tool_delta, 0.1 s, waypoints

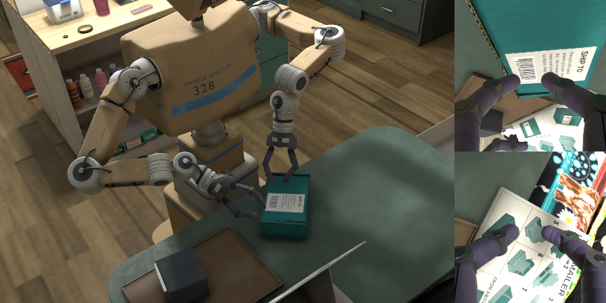R -11 1030 982, 82 42 -38, 47 -88 3, 22, tips 0 -19 146, 0 19 147. L 60 1078 1158, -13 88 -45, 96 0 -29, 20, tips 0 19 146, 0 -18 147. Base. Camera 1196, -6 64 77, 100 9 0

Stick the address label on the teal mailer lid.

R500500500500500500501t500501500i500500500 L547499437499500500518t500508500i500491500 B500499500
